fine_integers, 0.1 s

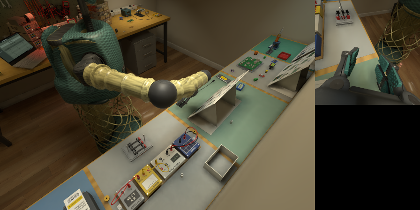R 601 -175 102, -65 -30 -70, -26 95 -17, 57. Base. Camera 548 -954 893, -8 68 -73, 100 8 -3
60104,-17511,10188,2279,-23546,3269,5671,0,0,0

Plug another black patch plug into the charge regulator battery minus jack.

62110,-14521,10161,3355,-22124,3610,5671,10,1,2
